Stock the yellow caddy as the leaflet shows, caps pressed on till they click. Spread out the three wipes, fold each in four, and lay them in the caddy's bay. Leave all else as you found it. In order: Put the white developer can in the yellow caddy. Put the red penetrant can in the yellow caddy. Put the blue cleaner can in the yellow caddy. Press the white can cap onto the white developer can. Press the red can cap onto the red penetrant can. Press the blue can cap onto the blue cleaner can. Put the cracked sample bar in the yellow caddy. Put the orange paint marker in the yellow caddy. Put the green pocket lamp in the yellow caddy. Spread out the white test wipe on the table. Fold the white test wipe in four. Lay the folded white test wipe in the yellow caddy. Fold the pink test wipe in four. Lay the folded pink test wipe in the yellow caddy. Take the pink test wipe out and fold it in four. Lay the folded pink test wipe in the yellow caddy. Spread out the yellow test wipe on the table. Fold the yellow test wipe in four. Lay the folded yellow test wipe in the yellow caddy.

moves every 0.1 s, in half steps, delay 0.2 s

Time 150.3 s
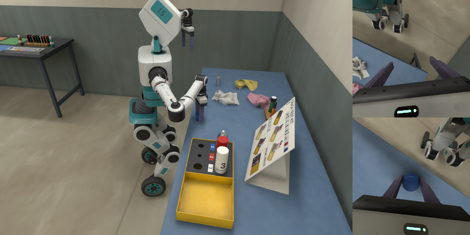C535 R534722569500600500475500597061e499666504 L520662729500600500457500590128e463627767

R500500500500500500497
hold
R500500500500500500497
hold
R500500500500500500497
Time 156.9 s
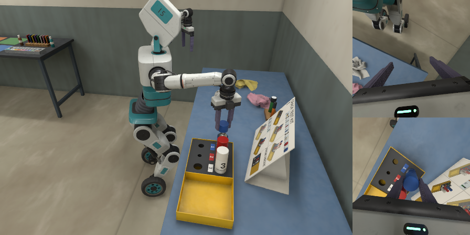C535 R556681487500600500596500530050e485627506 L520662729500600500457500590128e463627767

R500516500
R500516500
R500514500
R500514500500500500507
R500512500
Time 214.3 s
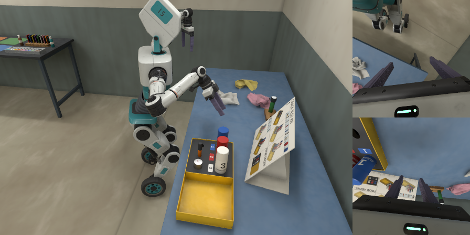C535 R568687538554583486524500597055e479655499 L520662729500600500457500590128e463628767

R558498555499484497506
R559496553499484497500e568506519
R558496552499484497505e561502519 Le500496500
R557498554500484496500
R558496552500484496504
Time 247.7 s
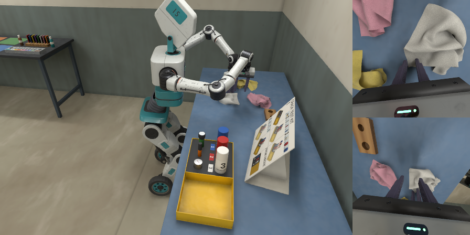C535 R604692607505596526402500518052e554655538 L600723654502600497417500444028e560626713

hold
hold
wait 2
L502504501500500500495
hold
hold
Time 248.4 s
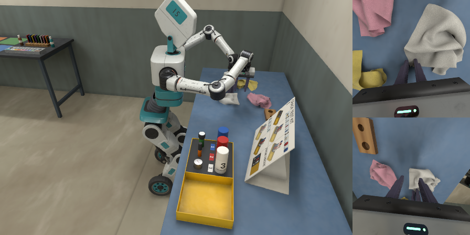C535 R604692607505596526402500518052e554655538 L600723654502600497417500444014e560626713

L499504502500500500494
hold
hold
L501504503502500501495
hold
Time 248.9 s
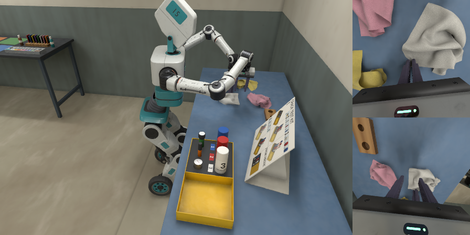C535 R604692607505596526402500518052e554655538 L600723654502600496417500444007e560626713

L500504500
hold
hold
R501506503 L499502502
R500512504497498501497 L500498504
R500522507493496500500 L500492507
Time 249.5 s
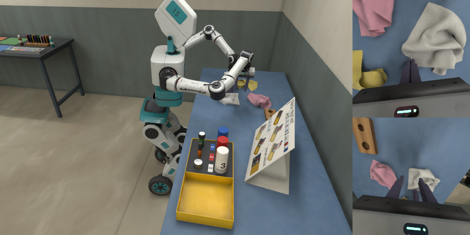C535 R604692607505596526402500518052e554655538 L600723654502600497417500444002e560626713

R501530510490494501500 L500486507498500499500
R502536513490494501500 L499482509497502498500
R502538513490494501500 L502482513495504497500
R502540513490494501496 L503482515491508495500
R502540513490494501493 L503484518488512493500
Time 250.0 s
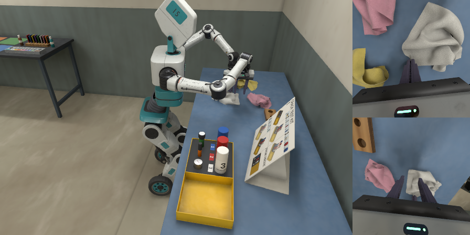C535 R604701610502598518401500513049e556657543 L600720656503600495417500445002e558625717

R502538513491494499500 L504484521486514492500
R502536513491494499500 L504484521483514493500
R500536512493494500500 L503486518485512494500
R501534510493496500500 L503488515488510493500
R501528505 L501492510491508495500
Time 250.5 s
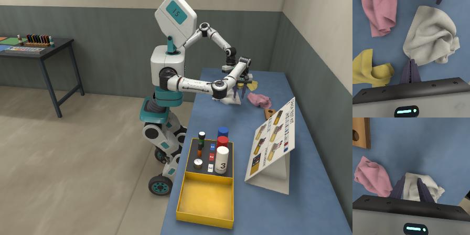C535 R604711614501600509400500508042e558660549 L601715662509598481411499455002e552626732

R501522503497498501500 L500496507
R500520500
R500518500500500500500 L500500500500500500500
R500510500
R500504500
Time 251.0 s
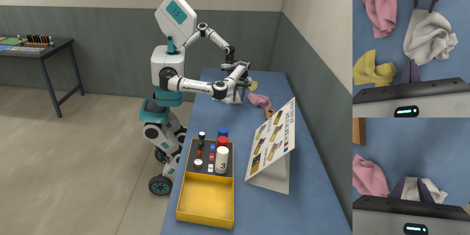C535 R604718614500600507400500506042e559662551 L601714663511597477409500459002e550628736

R500502500
hold
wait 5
R498500499
hold
hold
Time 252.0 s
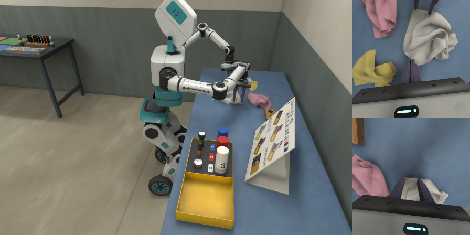C535 R604718614500600507400500506042e559663551 L601714663511597476409500458002e550628736

hold
R505500503
R510502506
R516506509498498499500
R520508509
R520508509497498501500
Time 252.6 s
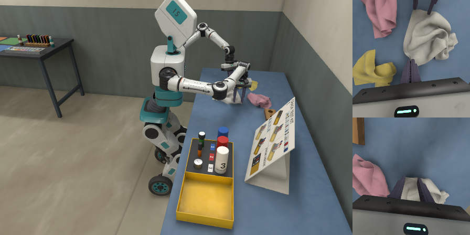C535 R606719615500600507400500506042e560663553 L601714663511597477409500458002e550628736

R517508507
R509510505
R503512502
R501512498
R500512500500500500497
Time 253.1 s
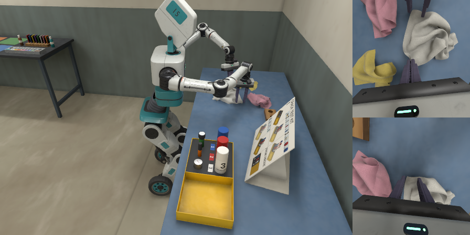C535 R610721617500600505400500505042e561663557 L601714663511597477409500459002e550627736

R500510500
R500506500
hold
hold
hold
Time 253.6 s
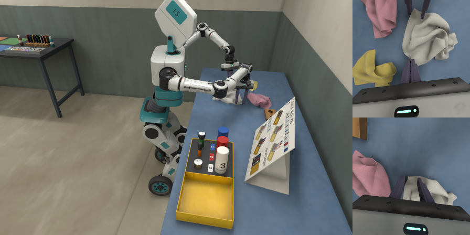C535 R610723617500600505400500505039e561664557 L601714663511597476409500458002e550627736

hold
R500504500501500498492
hold
hold
hold
R500504500500500500495
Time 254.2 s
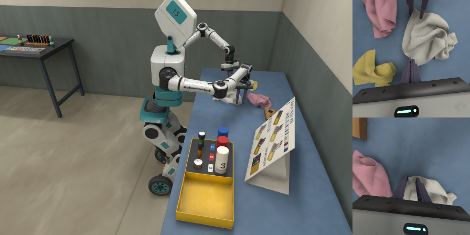C535 R610723617500600506400500505031e560664557 L601714663511597476409500458002e550628736

hold
hold
hold
R502504501498500499493
hold
R500504500500500500500
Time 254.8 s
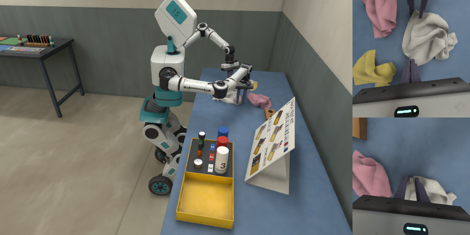C535 R610723617500600506400500505020e561664557 L601714663511597477409500458002e550628736

R500504500
R500504500500500500494
hold
hold
hold
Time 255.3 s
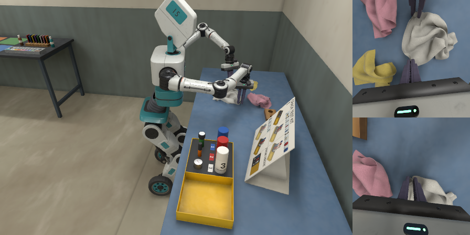C535 R610723617500600505400500505014e561664557 L601714663511597476409500458002e550628736

R502504501500500500495
hold
hold
hold
R499504502500500500495
hold
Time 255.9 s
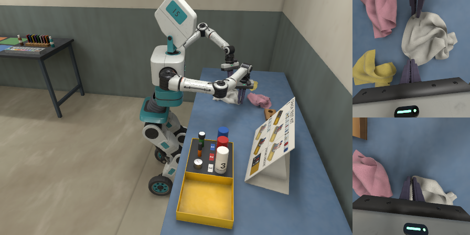C535 R610723617500600505400500505008e561664558 L601714663511597477409500459002e550628736

hold
R500504500
hold
R500504500500500500490
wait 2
R498498499503498499500 L500496500500504500500
R494490499 L500492500501506498500
R492478498505496499500 L497488501501510498500
R490468497505494499500 L496482500503514499500
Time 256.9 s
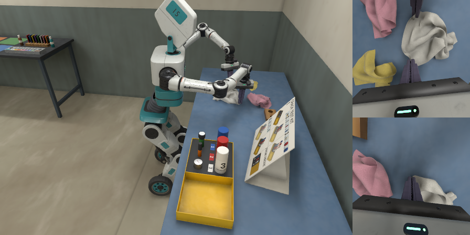C535 R610723617501600506400500504002e560664556 L601714663510597476408500460002e549627736

R488464497508494498500 L496478500503516499500
R486462496508494498500 L496478500504518498500
R485460494508494498500 L497478501504518498500
R487458495508494498500 L495476501504518498500
R487460495508494498500 L496476500503518499500
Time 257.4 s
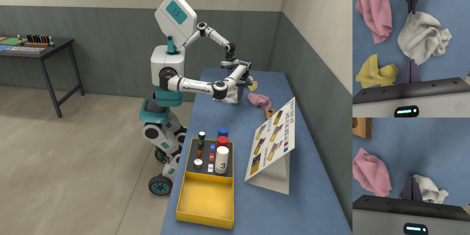C535 R606714616502599512400503499002e559661549 L600708663509597478404503474002e549626736

R486460496507494500500 L496476500503516499500
R487458495506494497500 L496474500504516498500
R485456494505496496500 L495468497503514495500e492482498
R483450490504500493500 L492460493501512494500e488476497
R482446487502502492500 L492452490502510492500
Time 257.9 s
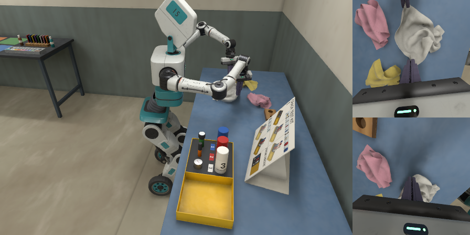C535 R603702615505598520400506494002e556657543 L599701663508597479401505489002e547624736

R484442484501504491500 L491444488502506489500
R482440483499504490500 L492440486500504488500
R481440484500504488500 L492440486499504490500
R482440483499504490500 L492440486499506490500
R484442484501504491500 L492440486500506488500
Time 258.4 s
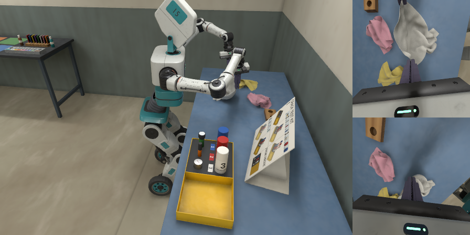C535 R598686611514597521401515497002e553650537 L596686660515597479401515496002e543617736

R484442484501506491500e484464484 L492442486500506488500
R481440484500506488500e477452480 L490442485501504491500
R481440484500504488500e478456482 L490440485499504490500
R482442483499504490500 L492440486500506488500
R484442484499504490500e478460487 L492442486500506488500e479474492
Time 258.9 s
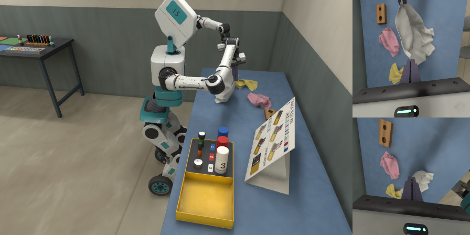C535 R593670606525595520403526501002e548640532 L594670656524595478403525501002e538611735

R484440484499504490500e471452486 L492442486500504488500
R482440483502506489500e475462488 L490440485500504488500
R481440484502506489500e476464490 L492440486499506490500
R484442484499504490500e468456491 L492442486499506490500
R486448485499504490500e472462493 L493448489501504491500
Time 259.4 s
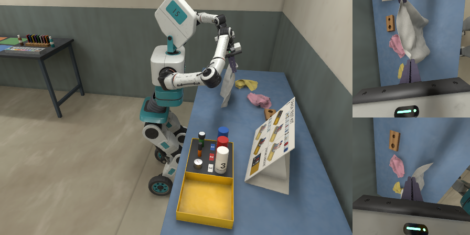C535 R588653602536592519407535506002e541629529 L591653652533591476407535506002e533605733

R486456487501504491500e481476496 L493454489501502491500
R491470492 L496470491501502494500
R496482495499502497500 L498484496500502496500
L500492500
R500498500
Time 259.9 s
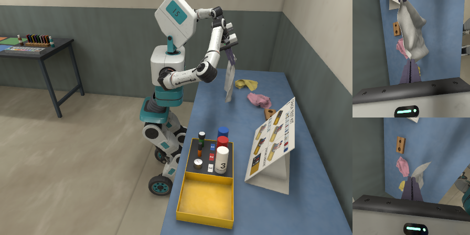C535 R585642598542589517409542509002e536623527 L590642649539589476410542509002e531602731

hold
hold
hold
hold
hold
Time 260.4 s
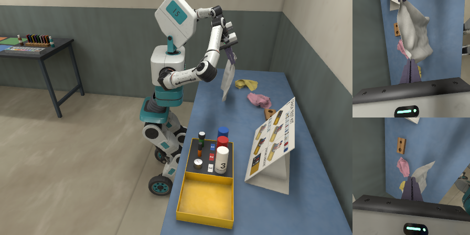C535 R585641598543589517410542509002e536623528 L590641649539588475410543509002e530602731

hold
hold
hold
hold
hold
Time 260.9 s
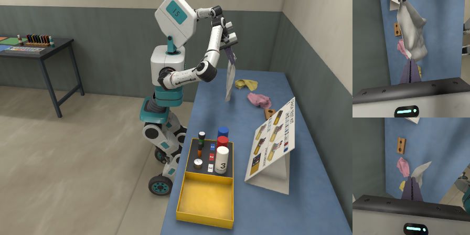C535 R585641598543589517410542509002e536623528 L590641649539589475410543509002e530602731

hold
hold
hold
hold
hold
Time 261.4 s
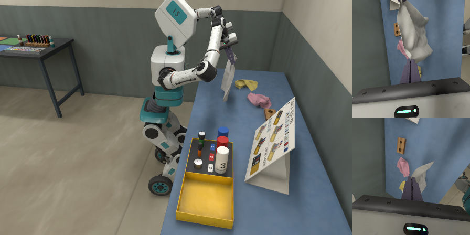C535 R585641598543589517410542509002e536623528 L590641649539589475410543509002e530602731

hold
hold
hold
hold
hold
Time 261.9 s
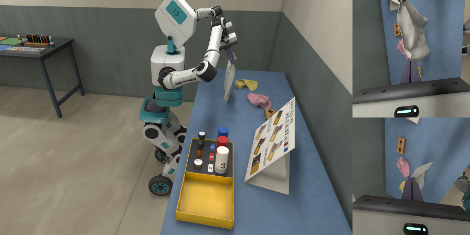C535 R585641598543589517410542509002e536623528 L590641649539589475410543509002e530602731

hold
hold
hold
hold
hold
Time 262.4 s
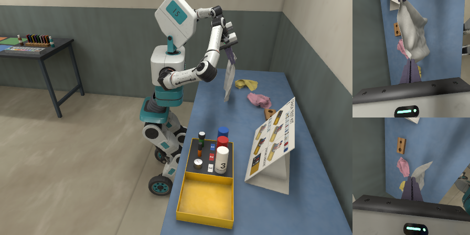C535 R585641598543589517410542509002e536623528 L590641649539589475410543509002e530602731

hold
hold
hold
hold
hold
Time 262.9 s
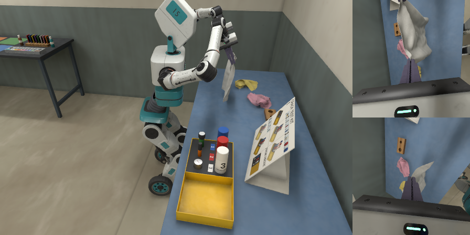C535 R585641598543589517410542509002e536623528 L590641649539589475410543509002e530602731

hold
hold
hold
hold
hold
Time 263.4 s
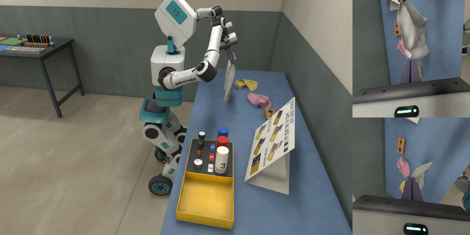C535 R585641598543589517410542509002e536623528 L590641649539589475410543509002e530602731

hold
hold
hold
hold
hold
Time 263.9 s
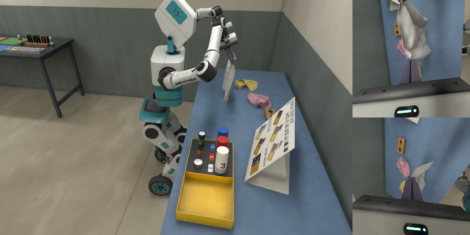C535 R585641598543589517410542509002e536623528 L590641649539589475410543509002e530602731

hold
hold
hold
hold
hold
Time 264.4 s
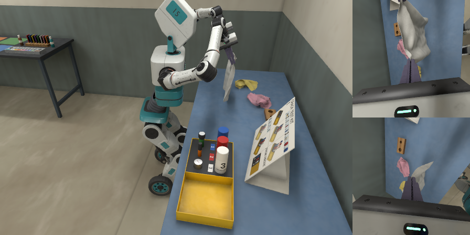C535 R585641598543589517410542509002e536623528 L590641649539589475410543509002e530602731

hold
hold
hold
hold
hold
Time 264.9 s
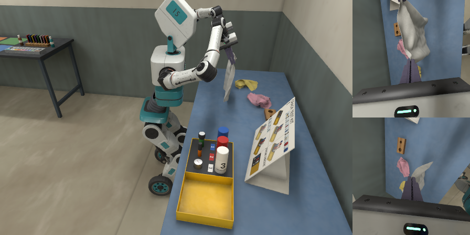C535 R585641598543589517410542509002e536623528 L590641649539589475410543509002e530602731

hold
hold
hold
hold
hold
hold
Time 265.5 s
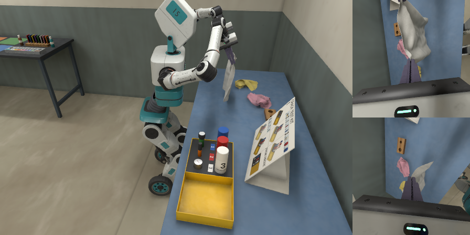C535 R585641598543589517410542509002e536623528 L590641649539589475410543509002e530602731

hold
hold
hold
hold
hold
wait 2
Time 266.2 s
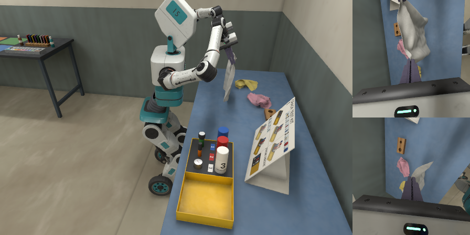C535 R585641598543589517410542509002e536623528 L590641649539589475410543509002e530602731

hold
hold
B499500498
B499500489
B500500475
L500500496 B501500460
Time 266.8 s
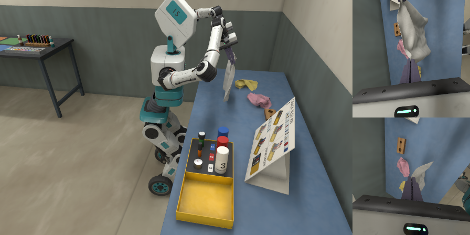C535 R584641598543589516410542509002e535623527 L590641649539589475410543509002e531602730

R499500497 B500500447
B500500437
B500500432
R501500498 B500500431
B500500435
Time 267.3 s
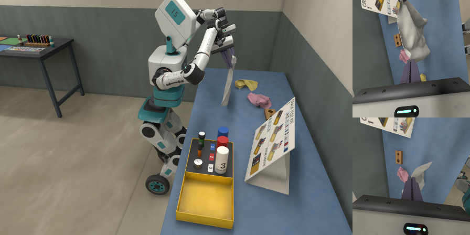C535 R575641578545589508413542526002e511623517 L590641627534589468413543526002e550601716

B500500442
R499500502 B500500452
B500500465
B500500480
R502500501 L501500503
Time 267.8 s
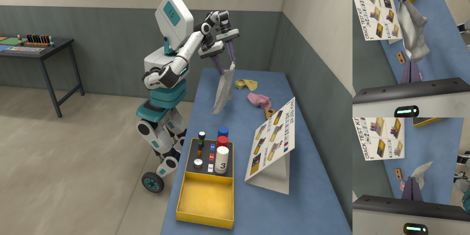C535 R560641557546589498421542545002e486623512 L586641602526589462421543545002e565601699

R503500502
hold
hold
hold
hold
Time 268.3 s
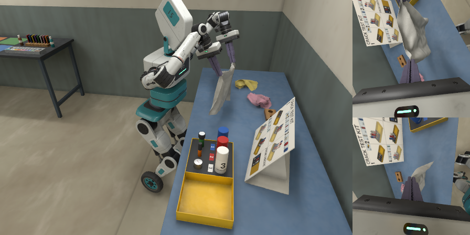C535 R559641556546589497422542546002e485623512 L585641600525588461422543546002e566602699

hold
Le518516497
Le536532491
Le540538486
Le538538483
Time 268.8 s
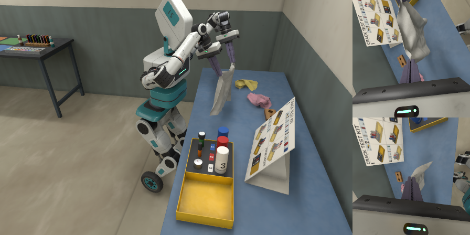C535 R559641556546589497422542546002e485623512 L585641600525588461422543546002e569605698

Le536538482
Le534540478
Le531540474
Le531540471
R497500498 L497500498e523532472
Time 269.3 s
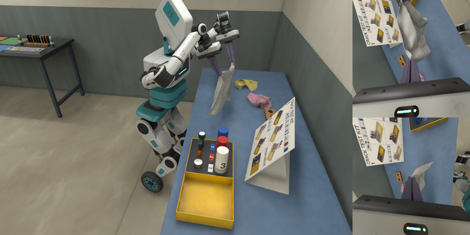C535 R559641556546589497422542546002e485623512 L585641600525588461422543546002e579616692

R491502495501498503500e489498496 L487504495502498501500e510514478
R482506487500496504500e476496493 L475506492503494502500
R472506481501494505500e468500488 L460506488504492505500
R463510476502492508500e467508485 L447508483505492507500
R457510470501490510500e467510485 L439510481505490507500
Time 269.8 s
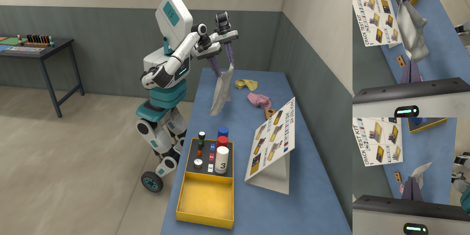C535 R556642554544590498420540545002e480623510 L581642599525589463420541544002e581618686

R455510469501490510500e460508486 L438512480507488508500
R453510470501490510500e459506487 L435512481507488508500
R453512470500490512500e463510488 L435512481507488508500
R454512468500488512500e468514488 L436512479506488510500
R455512469500488512500e464510490 L438512480504488509500
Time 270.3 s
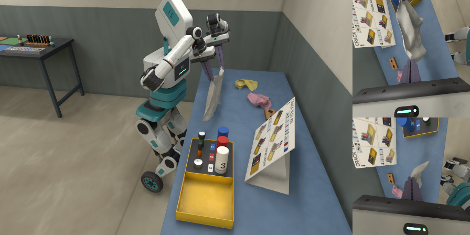C535 R544645546536593503413533537002e470626506 L564645593522593471413533537002e577612674

R457512470501490510500e462506494 L438510480505490507500
R454510471499492509500 L437510482507490508500
R453510470499490509500 L438510480507488508500
R455510469500490512500e468510495 L436512479505488507500
R455510469500490512500e466504499 L436512479504488509500
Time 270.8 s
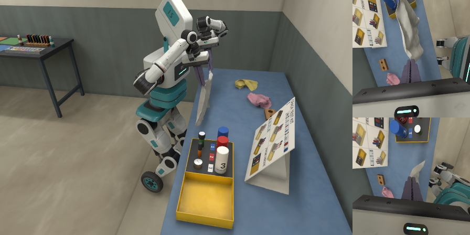C535 R531648537527596506407525528002e460629504 L547648588517596478407523529002e570607662

R457510470501490510500e469508498 L439510481504490509500
R462510473501490510500e473508498 L445508484505490507500
R468508479500492507500e478502501 L457508486504492505500
R479504488500496504500e483500502 L473506491502494504500
R488502493e490496501 L484502495e498508483
